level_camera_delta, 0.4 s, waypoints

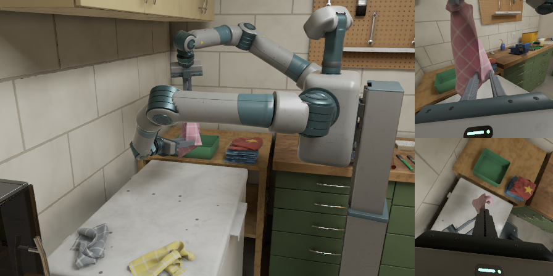R -81 285 1458, 2 93 37, 99 -6 10, 2. L -78 468 1414, 66 14 74, 74 0 -67, 30. Base. Camera 665, 0 30 95, 100 -1 0

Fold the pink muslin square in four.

R500500500500500500499 L501500500500500500485 B500500500
